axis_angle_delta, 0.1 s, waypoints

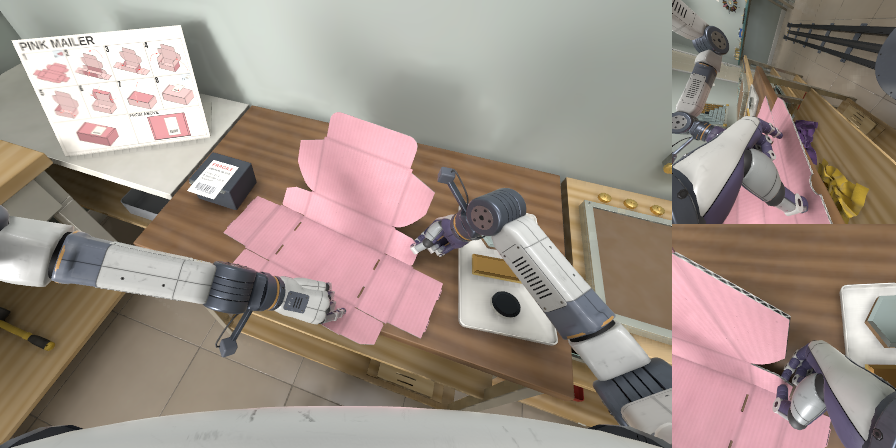R 497 -173 33, -21 68 -70, 70 -40 -60, 0, tips 18 34 107, 19 54 108, 6 44 74, -10 40 66, -21 39 59. L 377 36 15, 49 -21 -85, 39 92 -1, 66, tips 15 10 122, 15 -100 125, 6 -44 74, -10 -40 66, -21 -39 60. Base. Head 0 55. Camera 121 0 657, 58 0 -81, 0 -100 0

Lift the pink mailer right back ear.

right position: 0.0 0.1 -0.1; rotation: -0.10 0.76 0.64 0.1; thumb: 0.0 0.3 0.0; index: 0.0 -0.2 -0.1; middle: 0.0 0.0 0.1; ring: 0.0 0.0 0.0; little: 0.0 0.0 0.0
left position: 0.2 0.3 -0.5; rotation: 0.59 -0.40 0.70 1.0; gripper: 5.2; thumb: 0.3 -0.1 0.1; index: 0.3 0.8 0.2; middle: 0.0 0.0 0.0; ring: 0.0 0.0 0.0; little: 0.1 0.1 0.1
base: 0.0 0.0 0.0
head: -0.4 -0.1
